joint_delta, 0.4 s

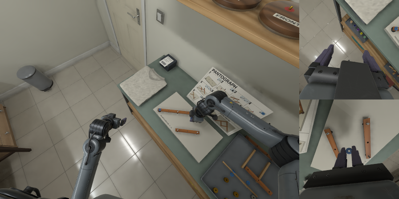R joints 69 36 -95 81 -70 -14 40, 498 -226 102, 0 0 -100, -100 -7 0, 19. L joints -27 -1 3 133 -3 -78 0, 369 260 163, 47 2 -88, 1 -100 -2, 94. Torso joints 573. Base. Camera 220 14 864, 42 10 -90, 23 -97 0

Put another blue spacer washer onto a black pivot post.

R508349503333490520486498 L499498500500499500499500 B500500500
